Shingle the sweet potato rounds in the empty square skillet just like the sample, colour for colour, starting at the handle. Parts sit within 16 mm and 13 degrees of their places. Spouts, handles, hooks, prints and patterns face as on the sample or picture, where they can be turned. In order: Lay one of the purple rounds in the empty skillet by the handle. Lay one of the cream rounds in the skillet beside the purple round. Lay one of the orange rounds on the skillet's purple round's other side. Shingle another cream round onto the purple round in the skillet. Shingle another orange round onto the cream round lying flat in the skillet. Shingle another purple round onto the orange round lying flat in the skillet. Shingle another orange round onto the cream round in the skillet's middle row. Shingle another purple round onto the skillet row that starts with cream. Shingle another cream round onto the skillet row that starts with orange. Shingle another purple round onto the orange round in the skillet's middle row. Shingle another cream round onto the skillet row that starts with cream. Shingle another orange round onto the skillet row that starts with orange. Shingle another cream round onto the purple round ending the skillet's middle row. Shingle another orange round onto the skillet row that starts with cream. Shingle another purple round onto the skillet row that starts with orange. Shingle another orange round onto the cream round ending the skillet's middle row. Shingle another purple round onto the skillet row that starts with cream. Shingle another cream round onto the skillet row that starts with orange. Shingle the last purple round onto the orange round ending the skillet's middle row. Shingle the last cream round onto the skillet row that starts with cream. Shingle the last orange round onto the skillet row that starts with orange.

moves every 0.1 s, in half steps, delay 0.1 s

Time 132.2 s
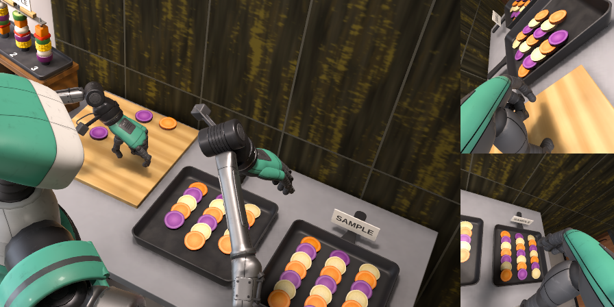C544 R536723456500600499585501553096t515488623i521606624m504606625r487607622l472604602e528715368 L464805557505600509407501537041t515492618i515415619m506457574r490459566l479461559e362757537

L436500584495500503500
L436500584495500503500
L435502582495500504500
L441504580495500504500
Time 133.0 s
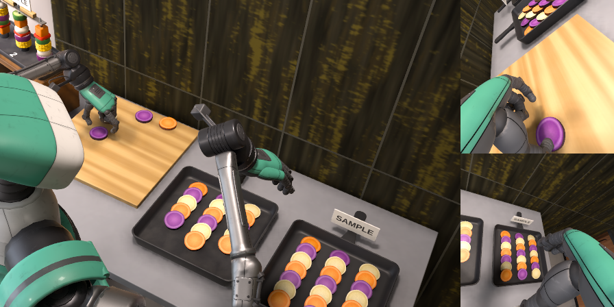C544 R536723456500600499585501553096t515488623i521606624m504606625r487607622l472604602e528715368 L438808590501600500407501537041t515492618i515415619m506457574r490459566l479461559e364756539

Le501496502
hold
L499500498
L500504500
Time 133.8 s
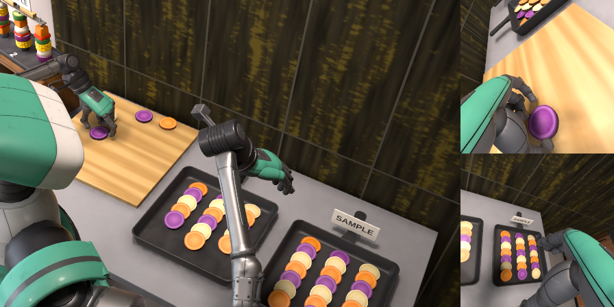C544 R536723456500600499585501553096t515488623i521606624m504606625r487607622l472604602e528715368 L437815592500600500407500537040t515491617i515416618m506457574r490459566l479461559e366756539

L500516500t500497499i500502500m500500499r500500499l500500499
L500510500t499497503i500504503m500500497r500500497l500500498
L500514500t499495503i500506502l501500497
L498514501m500500497r500500497
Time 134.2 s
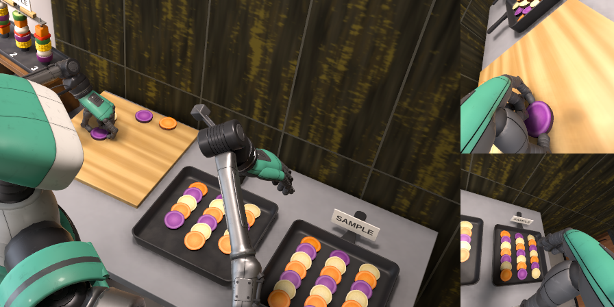C544 R536723455500600500585501553096t515488623i521606624m504606625r487607622l472604602e528715369 L437818592501600500407500537032t516486611i516421612m506457573r490459565l479461558e367758539

L497500499t500493499i501505498m500500497r500500497l501499497
L499486498m500500497
L507472492i501505498m500500497r500500497l500500498
L513464485m500500497r500500497l500500498
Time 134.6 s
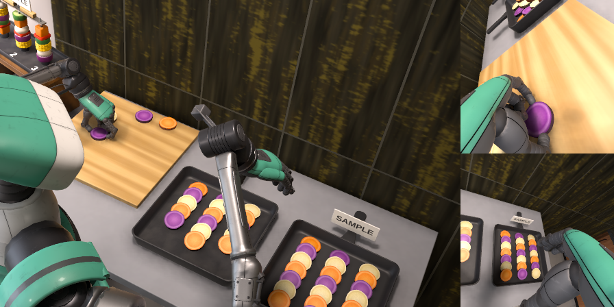C544 R536723456500600499585501553096t515488623i521606624m504606625r487607622l472604602e528715368 L437817592500600500407500537031t516485612i516422612m506457569r490459561l479460555e366757539

L509476487
L504490494i500506498m500500497r500499497l500499498
hold
hold
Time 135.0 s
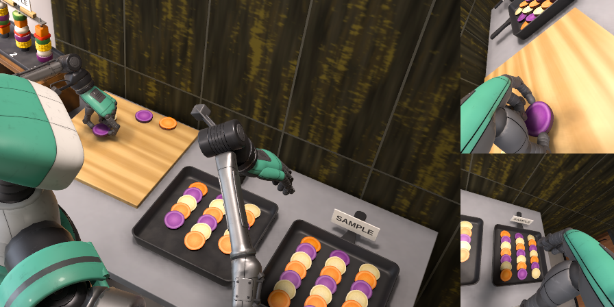C544 R536723455500600499585501553096t515488623i521606624m504606625r487607622l472604602e528715368 L439812589500600500407500537030t515484612i516422612m506457565r490459558l479460553e365756539

L513492485t500495498m500499499r500499499l500499499
L530482466502498499500
L546480447e488496493
L557484435503496496500m500499499r499499499l500499500e490498494
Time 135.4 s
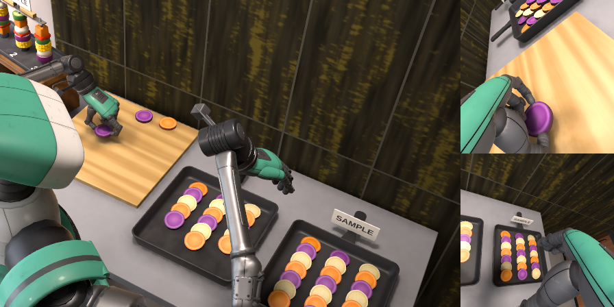C544 R536723456500600499585501553096t515488623i521606624m504606625r487607622l472604602e528715369 L442810586500600500407500536031t515485611i515422611m506456563r490458557l478459551e364756538

L565492427503496496500
L567498421503494496500
L570498420504494494500
L570498420504494494500
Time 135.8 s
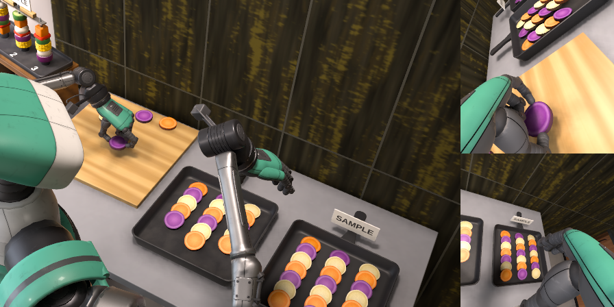C544 R536723456500600499585501553096t515488623i521606624m504606625r487607622l472604602e527715368 L455808571502600502406501533031t515485610i515422611m506455562r490457556l478458551e362756537

L570498420505494496500
L568500421505494496500
L569500422504494494500
L571498422504494494500
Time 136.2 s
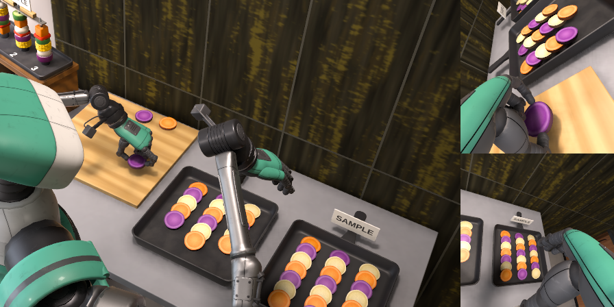C544 R536723456500600499585501553096t515488623i521606624m504606625r487607622l472604602e527715368 L471808554504600506404503529031t515484610i515422611m506455562r490457556l478458551e366758539

L571498422504494494500
L571500422504496494500
L568500421505496496500
L570498420505494496500
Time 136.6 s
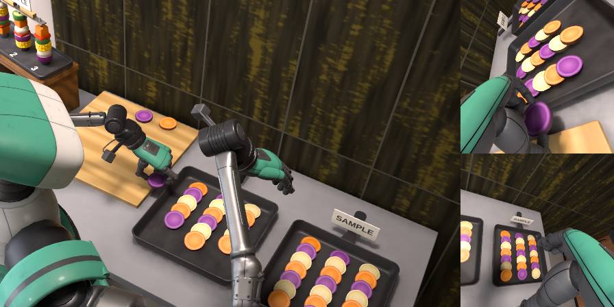C544 R536723456500600499585501553096t515488623i521606624m504606625r487607622l472604602e527715368 L486808537508599509404505526031t515484610i515422611m506455562r490457556l478458551e376767538

L571498422504494494500
L571498422504494494500
L568498421505494496500
L568500421505494496500
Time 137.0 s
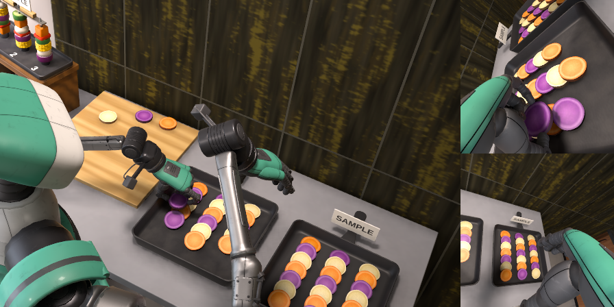C544 R536723456500600499585501553096t515488623i521606624m504606625r487607622l472604602e527715368 L502808519511599512403508522031t515484610i515422611m506455562r490457556l478458551e392779532

L570500420505494496500
L570500420504494494500
L569508422504496494500
L565518427505496496500
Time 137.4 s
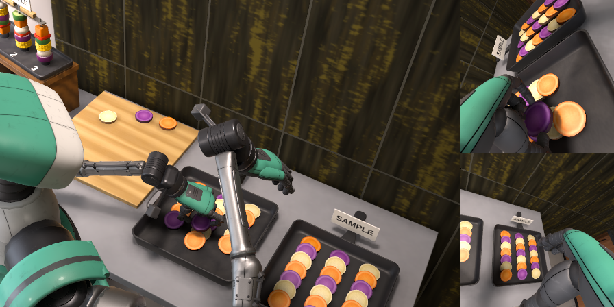C544 R536723456500600499585501553096t515488623i521606624m504606625r487607622l472604602e527715368 L517808502513598515402510518031t515484610i515422611m506455562r490457556l478458551e410786522

L552530442505494496500
L537542458504494494500
L517542476502496495500
L505534491503498496500t501496500i501504499
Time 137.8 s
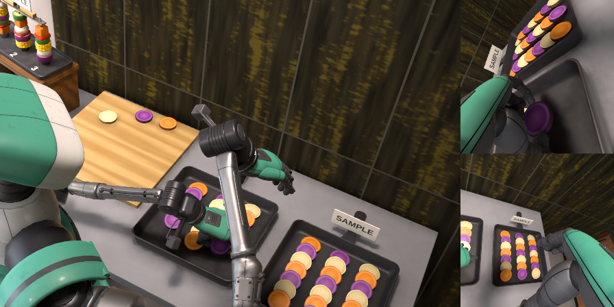C544 R536723456500600499585501553096t515488623i521606624m504606625r487607622l472604602e527715368 L529814489515597519402512514031t515484610i515422611m506455562r490457556l478458551e421789512

L500522500t500499500i500501500
L500510500t500500501i500500501
L500502500t499501502i500499503
L498498501t499501503i500498504
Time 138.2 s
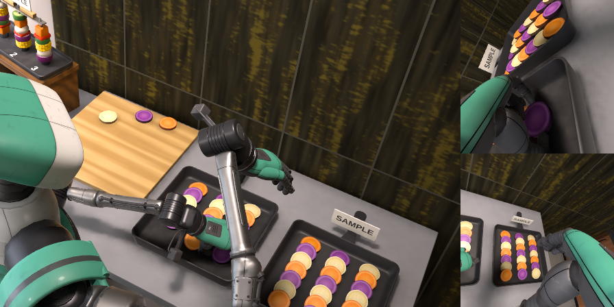C544 R536723456500600499585501553096t515488623i521606624m504606625r487607622l472604602e527715368 L530819488516597520402514514032t516485611i515422612m506455562r490457556l478458551e420790510

L497492499t499502505i500498505
L497488499t499502505i500498505
Lt499502504i500499503
Lt501502502i500499501m500501502r500501502l500501501
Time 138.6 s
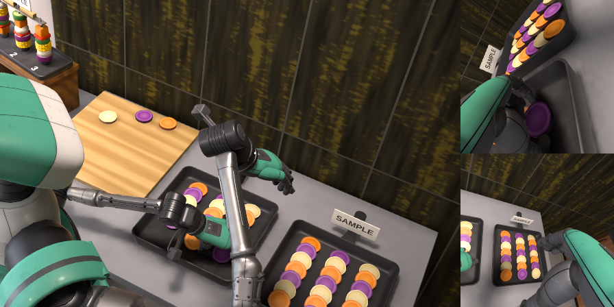C544 R536723456500600499585501553096t515488623i521606624m504606625r487607622l472604602e527715368 L529818488516597520402513514036t514487616i515418618m506455562r490457556l478458551e420790510

Lt501503501i500498500m500501507r500500504l501502503
Lt500503500m500502507r500501503l500501502
L500498500t500503500m500501505
L498486501t500503500m500500502r500500502l500500502
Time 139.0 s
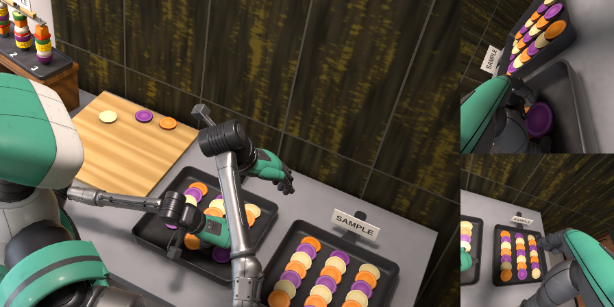C544 R536723456500600499585501553096t515488623i521606624m504606625r487607622l472604602e527715368 L529817488516597520402513514038t515489618i515417619m506456568r490458559l478460553e420790510

L495470503t501502500r500500502
L479458512498498501500i500499500m500500502l500500503
L461452525496498502500m500500503r500500502
L438462541497500504500m500500503r500500502
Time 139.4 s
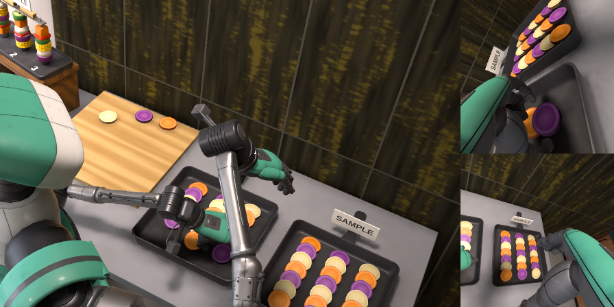C544 R536723456500600499585501553096t515488623i521606624m504606625r487607622l472604602e527715368 L528812489516597520402513513041t515492618i515416619m506457571r490458561l478460555e420790512

L420474554495502504500m500500502r500500502l501500502
L411486560495500504500r500500502
L410496561495500504500i500499500m500500501
L410500561495500504500l500501501
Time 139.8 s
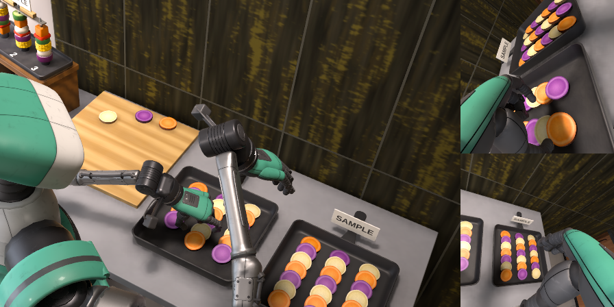C544 R536723456500600499585501553096t515488623i521606624m504606625r487607622l472604602e527715368 L512806499514598517401512513041t515492618i515415619m506457574r490458564l478460558e406788520

L410500561495500504500r500501501
L410502561495500504500
L408502562495500504500r500501501l501501501
L408500562495500504500r500501501
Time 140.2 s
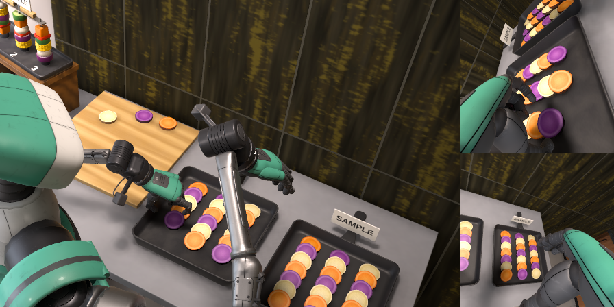C544 R536723456500600499585501553096t515488623i521606624m504606625r487607622l472604602e527715368 L492806512512598514401510512042t515492618i515415619m506457574r490459565l478460559e383779529

L411500560495500504500e400408523
L414500557495500504500e410426497
L416500556495500504500e416456467
L417500558497500504500e424476448
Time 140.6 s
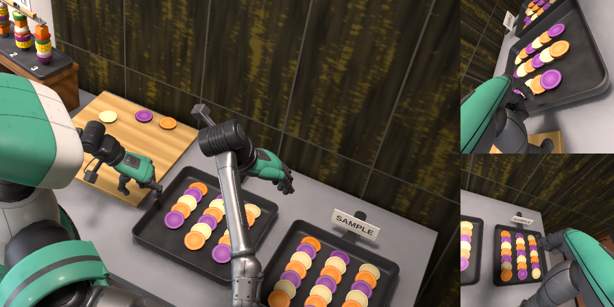C544 R536723456500600499585501553096t515488623i521606624m504606625r487607622l472604602e528715368 L473806526509599510401508512042t515492618i515415619m506457574r490460566l479461560e361761533

L411500560498500505500e432486437
L409500564496500506500
L409502564495500504500
L409502564495500504500e466512434
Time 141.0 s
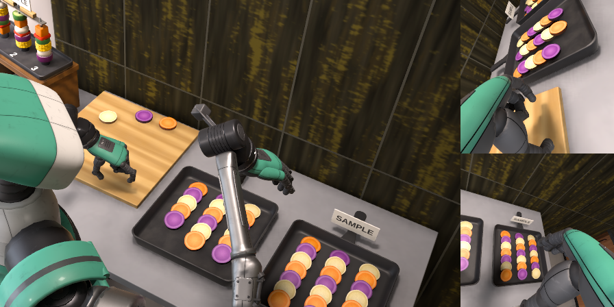C544 R536723456500600499585501553096t515488623i521606624m504606625r487607622l472604602e528715368 L454805538507599508401506512042t515492618i515415619m506457574r490460566l479461560e346758520

L410502563495500504500e481526438
L410502563495500504500e488520452
L410502563496500506500e494518465
L408502562496498506500e502522472
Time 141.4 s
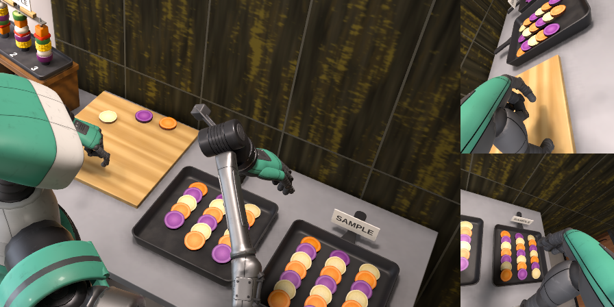C544 R536723456500600499585501553096t515488623i521606624m504606625r487607622l472604602e528715368 L434805552505600505401504512042t515492618i515415619m506457574r490460566l479461560e340761508

L410504561495498504500e504516485
L415510559494500505500
L421516553
L440522542497500504500
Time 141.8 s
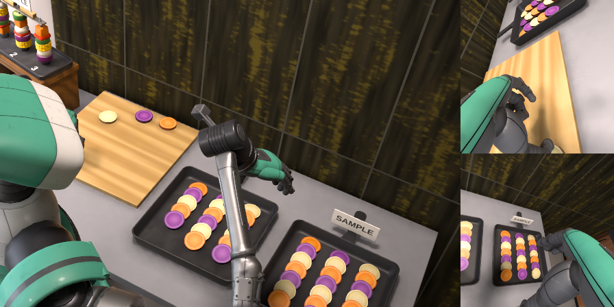C544 R536723456500600499585501553096t515488623i521606624m504606625r487607622l472604602e528715368 L415806564502600502401502511042t515492618i515415619m506457574r490460566l479461560e340763504

L462528527497500504500
L482520513
L493508503
hold
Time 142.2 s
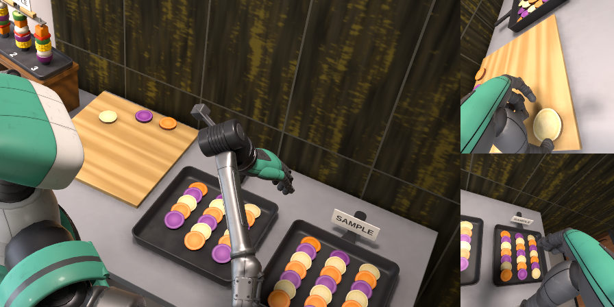C544 R536723456500600499585501553096t515488623i521606624m504606625r487607622l472604602e528715369 L406810571500600500401500512042t515492618i515415619m506457574r490460566l479461560e341763506

hold
L500520500
L499540503t500498497i500502496
L499540503t501491489i501508489
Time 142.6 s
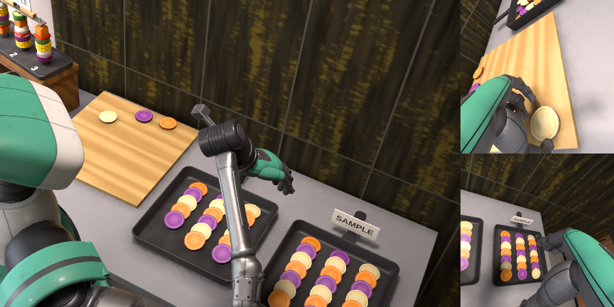C544 R536723456500600499585501553096t515488623i521606624m504606625r487607622l472604602e528715369 L405814571500600500401500512042t515492618i515415619m506457574r490460566l479461560e341764506

L500528500t501490493i501507495
L502516499t500496499i500503500m500500499r500500499l500500499
L499510498t499497503i500504503m500500497r500500497l501500497
L499512498t499494502i500505501
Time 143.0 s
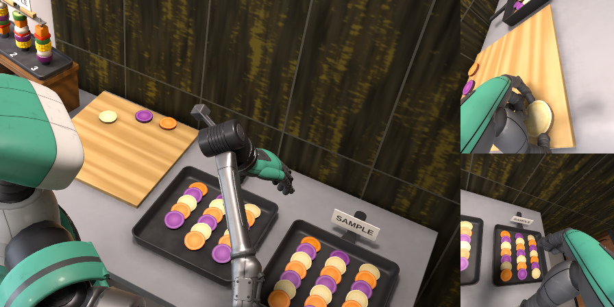C544 R536723455500600499585501553096t515488623i521606624m504606625r487607622l472604602e528715369 L406818571500600501401500512032t516486611i516421612m506457574r490460565l479461559e342765505

L498512501498500501500m500500497r500500497l501499497
L498500501t500493499i501506498m500500497r500500497l501499497
L501484497m500500497
L510470493m500500497r500500497l500500498
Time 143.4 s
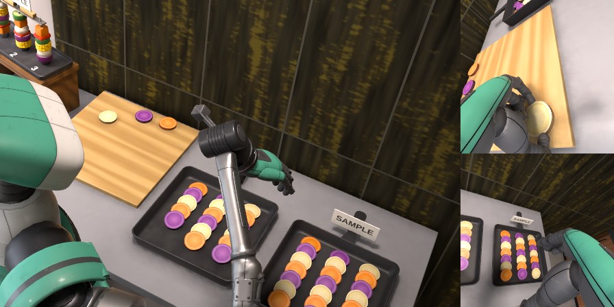C544 R536723456500600499585501553096t515488623i521606624m504606625r487607622l472604602e528715368 L405817571500600500401500511031t515485612i516422612m506457570r490460561l479460555e342765505

L514464489
L511476490m500500497r500499497l500500498
hold
L500498500t501494498m500500497r500499498l500499498
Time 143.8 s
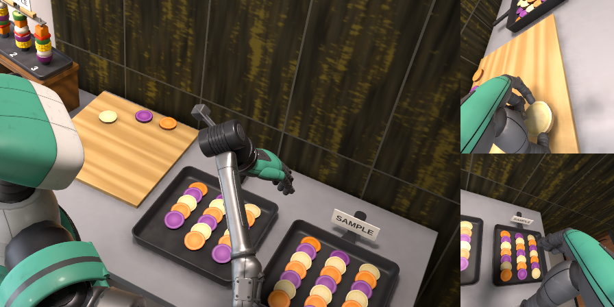C544 R536723455500600499585501553096t515488623i521606624m504606625r487607622l472604602e528715369 L408812569500600500401500512030t515485611i516422612m506456566r490460558l479460553e341764505

Le496492502
L500500500
Lm500499499r500499499l500499499
L503498496
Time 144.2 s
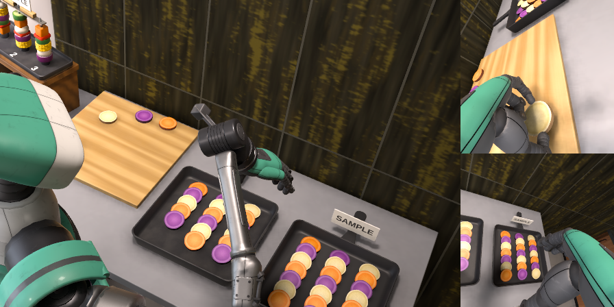C544 R536723456500600499585501553096t515488623i521606624m504606625r487607622l472604602e528715368 L408812569500600500401500512030t516484610i516422612m506456564r490459557l478459552e341763505

L518490487
L536482474500502500500m500499499r499498499
L557480457502504499500
L573486445506508499500
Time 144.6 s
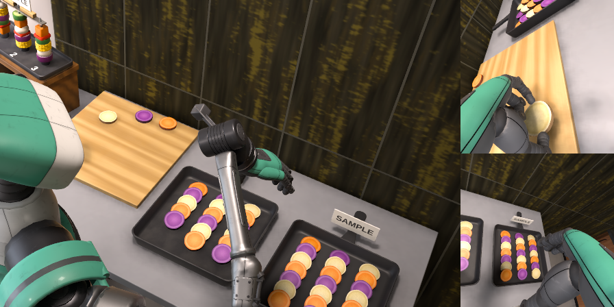C544 R536723456500600499585501553096t515488623i521606624m504606625r487607622l472604602e528715368 L413809565500600500401500512031t516484610i516422612m506455563r490457556l478459551e341763505

L582492436506510499500
L586496434505512497500
L588498433507512497500e509498524
L588500433507512497500
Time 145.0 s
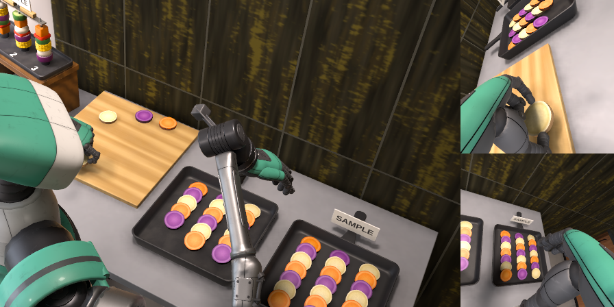C544 R536723456500600499585501553096t515488623i521606624m504606625r487607622l472604602e528715368 L431808552501600505402500520031t516484610i516422612m506455562r490457556l478459551e342764507

L587500432507512497500
L588500433507512497500
L588498433507512497500
L588500433507512497500
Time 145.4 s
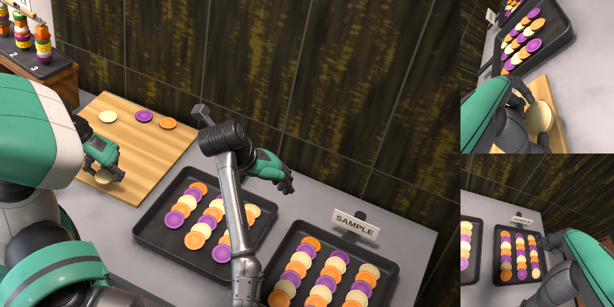C544 R536723456500600499585501553096t515488623i521606624m504606625r487607622l472604602e528715368 L451808538503599510404500529031t516484610i516422612m506455562r490457556l478459551e347764516

L589500435507512497500
L589500435507512497500e578514560
L587500436507512497500e589540537
L587500436507512497500e596562511
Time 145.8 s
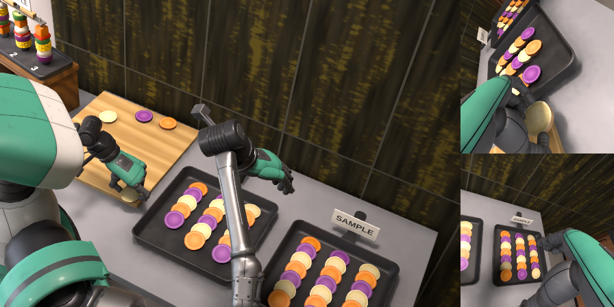C544 R536723456500600499585501553096t515488623i521606624m504606625r487607622l472604602e528715368 L470808523506599515408499538031t516484610i516422612m506455562r490457556l478459551e360764531

L589508435505512497500
L586516439505512497500
L571532448507514497500
L551544462507514497500
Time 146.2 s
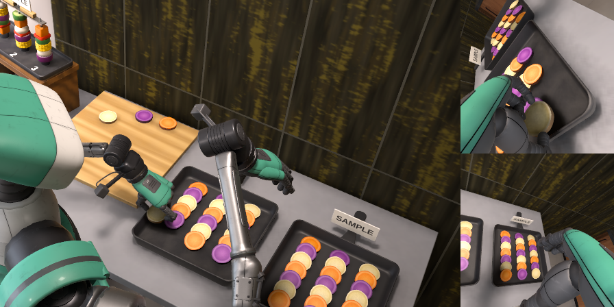C544 R536723456500600499585501553096t515488623i521606624m504606625r487607622l472604602e528715368 L488811510508598519411498546031t516484610i516422612m506455562r490457556l478459551e382778531

L528544480505510497500
L510534493504506498500t500496500i500504499
L501520497t500499500i500502500
L499510498t500500501i500500501
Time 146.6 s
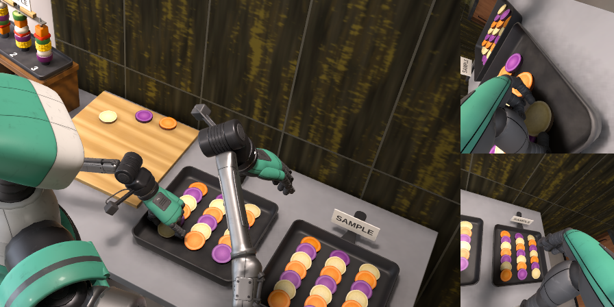C544 R536723456500600499585501553096t515488623i521606624m504606625r487607622l472604602e528715368 L494819506511597522415498552031t516484610i515422612m506455562r490457556l478459551e389783527

L497504499t500501502i500499503
L500498500t499501503i500498504
L499492498t499502505i500498505
L499490498t499502505i500497505
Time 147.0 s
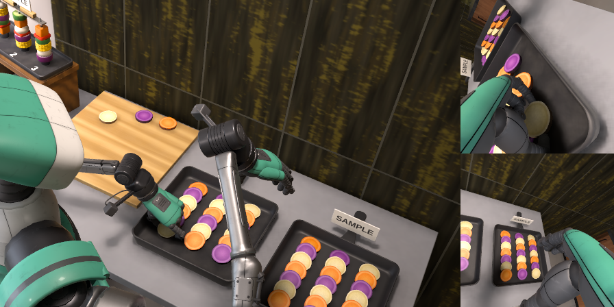C544 R536723456500600499585501553096t515488623i521606624m504606625r487607622l472604602e528715368 L494819506511597522415498552034t515486612i515421614m506455562r490457556l478459551e388783527

L497492499t501501504
Lt501501502m500500501r500501501l500500501
Lt501502501i500499500m500501505r500502504l500501504
Lt500503500i500498499m500502507r500501503l500501503
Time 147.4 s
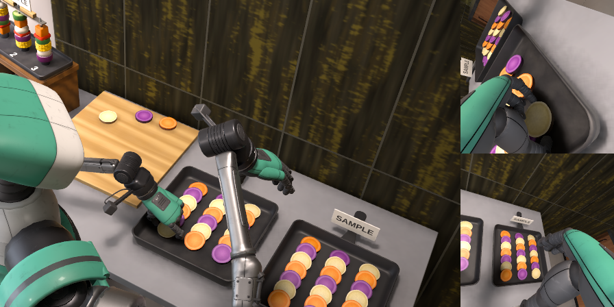C544 R536723456500600499585501553096t515488623i521606624m504606625r487607622l472604602e528715368 L493818505511597522415498552038t516488618i515418619m506455563r490457556l478459551e388782527

L500498500m500502508r500502506l501502505
L500486500i500498499m500500506r500500504l501500503
L498470505500498500500m500500504r500500504l500500503
L495456522497492499500i500499500r500500502l500500502
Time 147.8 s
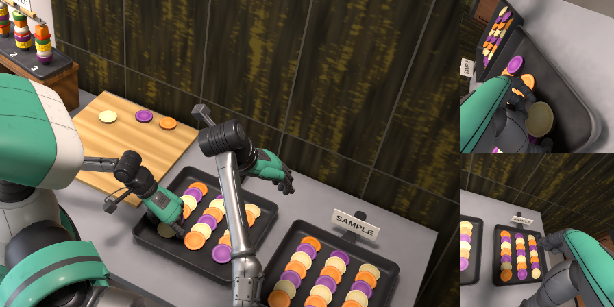C544 R536723456500600499585501553096t515488623i521606624m504606625r487607622l472604602e528715368 L493816505511597522415498552041t516491618i515415618m506457572r490459562l478460557e389782528

L490452545496488500500m500500502r500500502
L485460570494484501500r500500502l501500501
L480474592494480501500r500500502l501500501
L476486602494480501500r500501501e464472517
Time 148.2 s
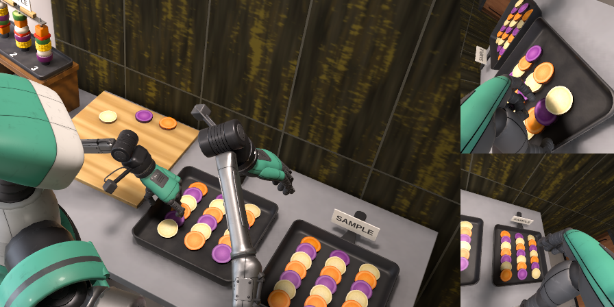C544 R536723456500600499585501553096t515488623i521606624m504606625r487607622l472604602e528715368 L491807517509598520410499543041t515491618i515415618m506457574r490459565l478460558e386778532

L475494605494480501500r500501501
L476498607494480501500l500501501
L478498606494480501500
L477498604494480501500
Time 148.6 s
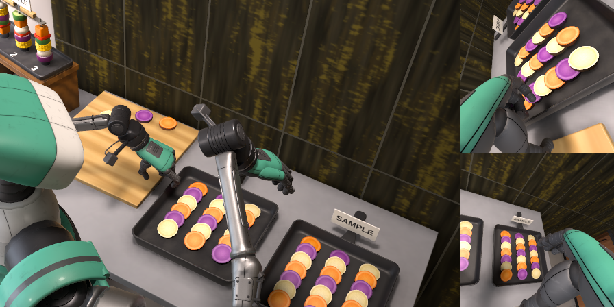C544 R536723456500600499585501553096t515488623i521606624m504606625r487607622l472604602e528715368 L485806540506599516404501529041t515491618i515415618m506457574r490460566l478461559e379772535

L475498605494480501500
L475500605494480501500
L477500604496480500500
L476498607496480500500
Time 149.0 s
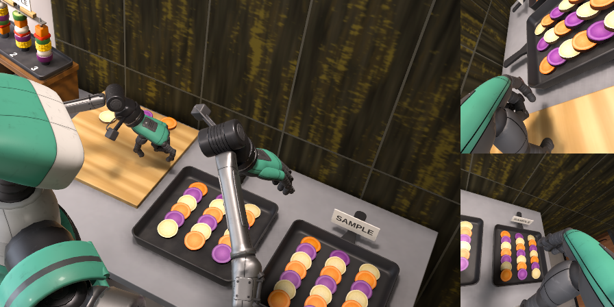C544 R536723456500600499585501553096t515488623i521606624m504606625r487607622l472604602e528715368 L480806563503599511401502514041t515491618i515415618m506457574r490460566l478461560e376768537

L476496607494480501500
L477498604494480501500
L477498604494480501500
L475498605496480502500
